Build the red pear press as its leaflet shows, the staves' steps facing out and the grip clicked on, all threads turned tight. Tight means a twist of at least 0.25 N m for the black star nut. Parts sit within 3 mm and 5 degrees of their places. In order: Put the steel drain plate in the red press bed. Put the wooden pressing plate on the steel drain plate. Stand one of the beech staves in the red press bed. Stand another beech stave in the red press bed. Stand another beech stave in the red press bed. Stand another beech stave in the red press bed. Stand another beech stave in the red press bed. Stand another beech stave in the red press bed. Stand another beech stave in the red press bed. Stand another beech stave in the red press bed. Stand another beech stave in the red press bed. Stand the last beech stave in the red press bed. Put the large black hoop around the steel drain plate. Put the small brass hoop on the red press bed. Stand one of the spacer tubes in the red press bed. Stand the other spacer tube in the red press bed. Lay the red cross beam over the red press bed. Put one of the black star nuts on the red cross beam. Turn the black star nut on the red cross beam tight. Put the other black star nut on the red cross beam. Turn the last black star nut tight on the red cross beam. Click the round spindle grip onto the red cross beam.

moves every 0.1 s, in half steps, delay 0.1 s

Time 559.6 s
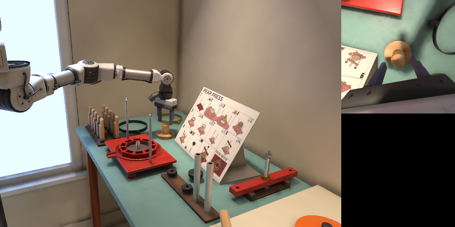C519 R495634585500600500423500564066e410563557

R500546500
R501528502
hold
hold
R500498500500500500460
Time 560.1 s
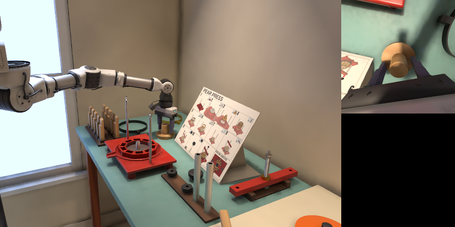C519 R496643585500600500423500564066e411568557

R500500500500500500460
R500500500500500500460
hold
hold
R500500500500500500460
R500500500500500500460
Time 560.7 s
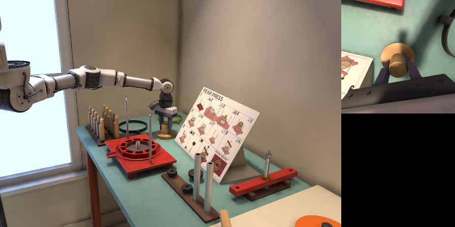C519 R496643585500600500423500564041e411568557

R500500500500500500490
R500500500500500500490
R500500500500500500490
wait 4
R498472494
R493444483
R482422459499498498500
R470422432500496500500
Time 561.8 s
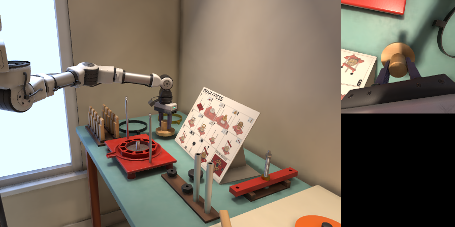C519 R495636582500600500423500564041e409564558

R459430410500494500500
R456442398498492501500
R452456391498492501500
R453464387498494501500
R450474385499494502500
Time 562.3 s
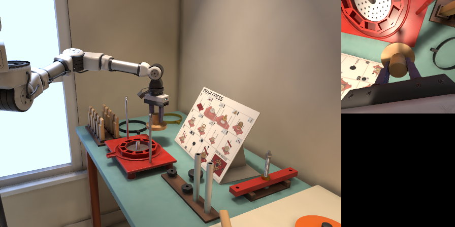C519 R484620558501600501419500559041e394550562

R450480385499492502500
R450486383498492501500
R453492387498492501500
R460508405498494501500
R472524431498496501500
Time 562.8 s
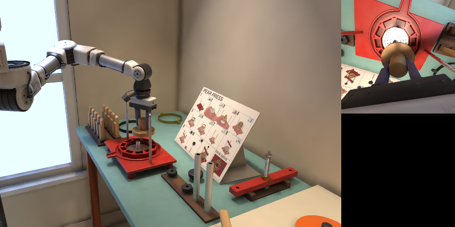C519 R471616529500600501416500554041e387542561

R485524461
R493516483
R499508496
hold
hold
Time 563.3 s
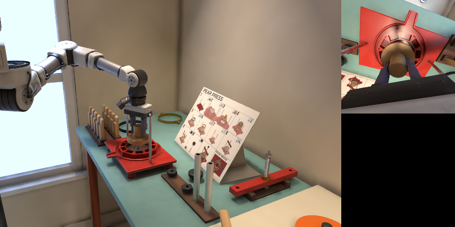C519 R468620522500600500415500553041e388542562

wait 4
R493500506
R491502511
R492508509
R497516503
R498520501
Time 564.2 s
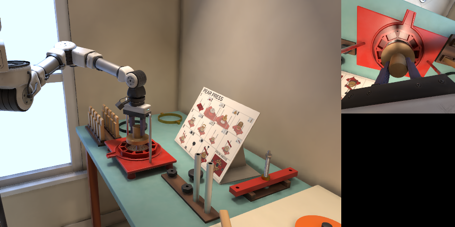C519 R467621524500600500415500553041e386543562

R500520500
R500512500
hold
hold
R500514500
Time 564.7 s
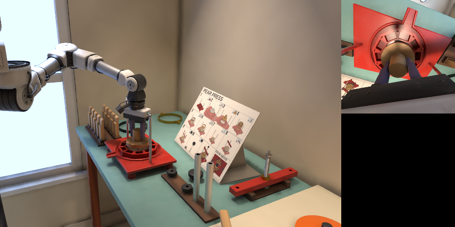C519 R467625524500600500415500553041e387545562

R500530500
R500534500
R500526500
R500512500
hold
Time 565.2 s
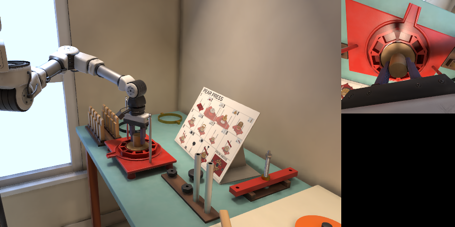C519 R467631524500600500415500553041e388548563

hold
R498504501500500500517
hold
hold
hold
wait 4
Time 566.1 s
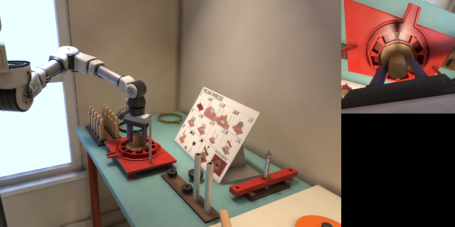C519 R466632524500600500415500553058e388548563

R500468500
R498434499500498500472
R482414501500492500500
R460414507500484500500
R426428519500468500500e412480505
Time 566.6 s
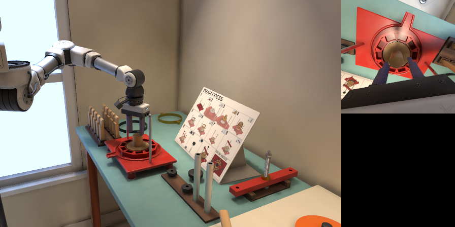C519 R464618524500600500413500550042e385542562

R399444531500452500500e380488503
R390456550498440501500e364498498
R395460570498436501500e364514491
R414474593498432501500e383516486
R436490612498430501500e410508482
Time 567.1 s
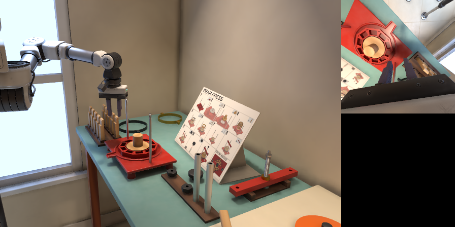C519 R439604537501600500400501505030e355539561

R463516623501434502500
R482538620501442502500
R497556597500458500500
R501560568500472500500
R504544536502486499500
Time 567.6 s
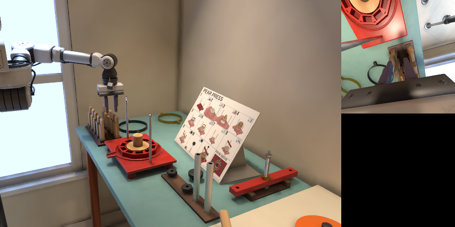C519 R433612565500600499410500456030e342543560

R504524513
hold
R501504502
hold
hold
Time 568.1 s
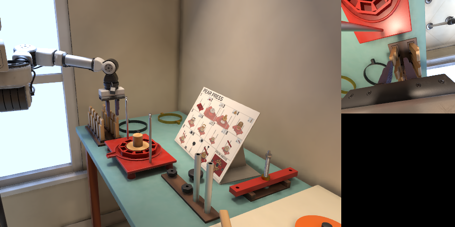C519 R433617568500600500412500453030e343546561

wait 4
R514508504500498500500
R526520509
R523534506
R509540502
R500528500
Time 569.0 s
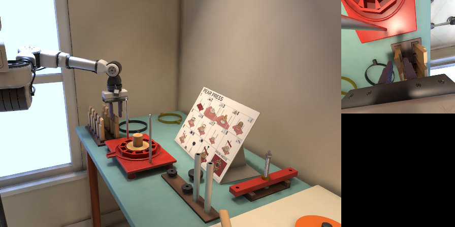C519 R437622569500600500412500452030e347550563

hold
hold
R500500500500500500470
hold
hold
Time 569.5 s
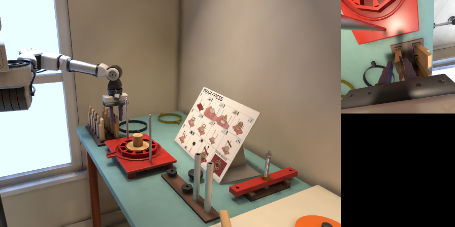C519 R437624569500600500412500452030e347550563

hold
hold
hold
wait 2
R500464500
R502426493500506500500
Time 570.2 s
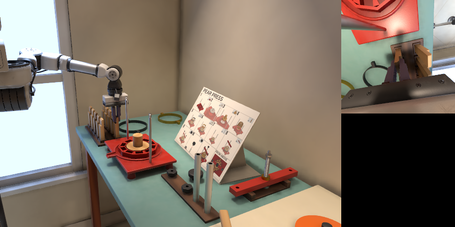C519 R437624569500600500412500452009e347550563

R503400466500528500500
R509400437501552502500
R521426413501578502500
R537462398499596502500
R555494395499608502500
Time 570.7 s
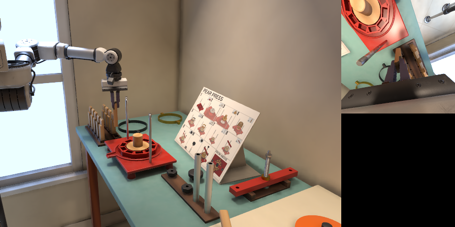C519 R439603558500600501401500484009e348541561

R568514403498608501500
R566534425498592501500
R557546446500568500500
R535538471499538498500
R513520488499514498500
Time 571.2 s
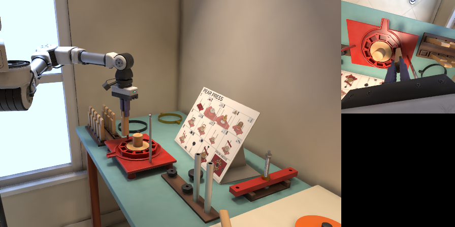C519 R454607536499600500423500564009e368547565

R502506499
R500502500500500500500
hold
hold
hold
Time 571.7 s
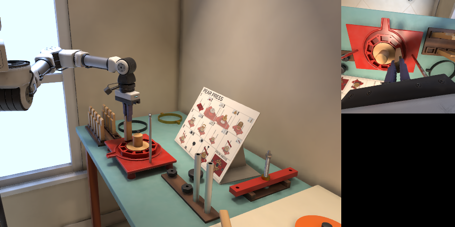C519 R456610534500600500427500569009e370549565

R501504502
R501508504502502499500
R501512502
R500516500
R500520500
R500522500
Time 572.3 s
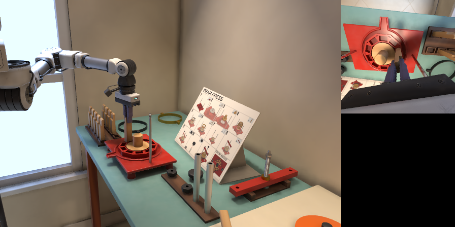C519 R456612535500600501428500569009e370550565

R500524500
R500524500
R500514500
hold
hold
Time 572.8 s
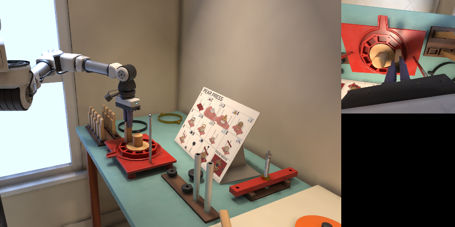C519 R456617534500600501428500569009e371552566

R500508500500500500516
hold
hold
hold
hold
R500502500
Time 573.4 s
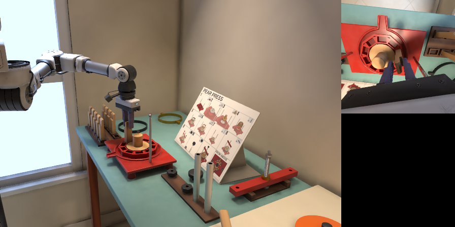C519 R456618534500600500428500569025e371552566

hold
hold
hold
hold
hold
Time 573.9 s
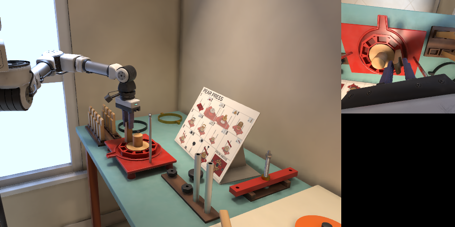C519 R456618534500600501428500569025e371552566

hold
R500470500500500500504
R498440501500498500500
R491418507500490500500
R479418514498478501500
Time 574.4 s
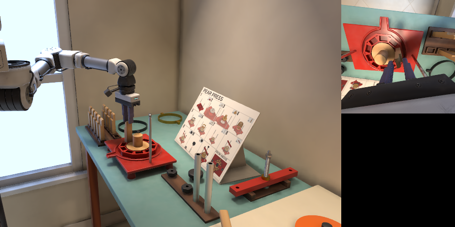C519 R455608535500600501426500567026e369547565

R452442535498452501500
R426474553500424500500
R409500566500408500500
R405516569500402500500
R405534567500402500500
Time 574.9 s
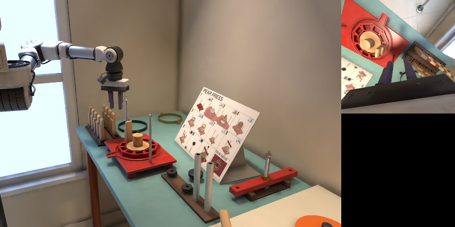C519 R439601547500600500401500517029e352542562

R410546563500408500500
R429556552500428500500
R454558534500452500500
R476542517500476500500
R491522507500490500500
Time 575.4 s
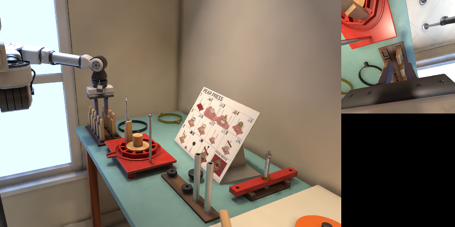C519 R421613560500600500411500454029e331544556

R498508501
hold
hold
hold
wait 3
R501520502
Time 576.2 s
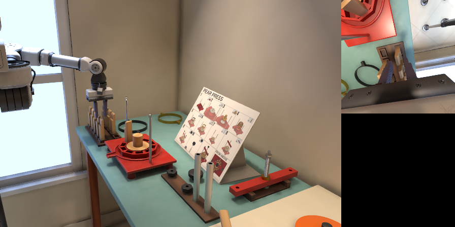C519 R421615560500600500412500452029e330545556

R501538504
R501546504
R501538502
R500522500500502500500
R500508500
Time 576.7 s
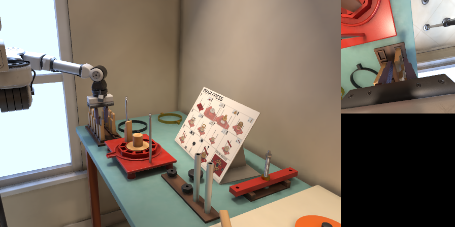C519 R421624561500600500412500452029e331549557

hold
R500500500500500500470
hold
hold
hold
hold
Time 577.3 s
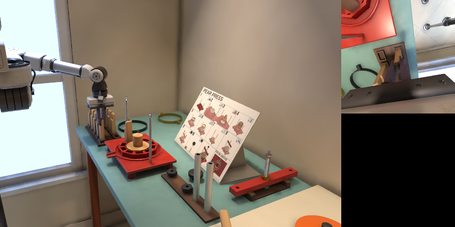C519 R421624561500600500412500452010e331550557

hold
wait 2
R502464499
R507430494500502500500
R522406475500512500500
R542404450500526500500
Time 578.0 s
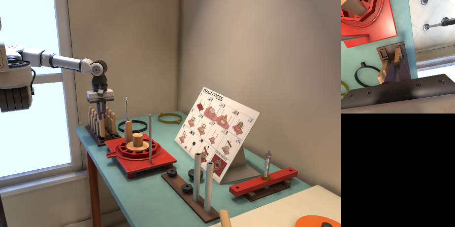C519 R422615560500600500411500454010e331546556

R563406430500536500500
R574414418500542500500
R580422410500546500500e594486523
R580430410498548501500e605500524
R577452413498546501500e607498517
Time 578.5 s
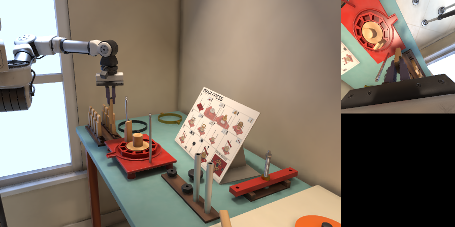C519 R441590538500600500400500492010e353537560

R569482422500540500500
R547540447500526500500
R524590476500514500500
R507608494
R502594499
